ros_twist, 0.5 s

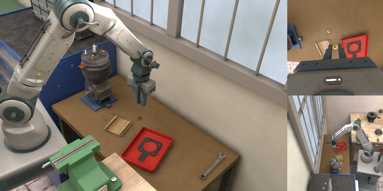R 519 -61 136, 1 0 -100, 32 -95 0, 19. Base. Camera -38 -881 943, 45 65 -61, 83 -56 2

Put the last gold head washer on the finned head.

twist: {linear: {x: -0.014, y: 0.040, z: 0.221}, angular: {x: 0.00, y: 0.00, z: -0.11}}
gripper: {position: 0.017}
cmd_vel: {linear: {x: 0.000, y: 0.000}, angular: {z: 0.000}}
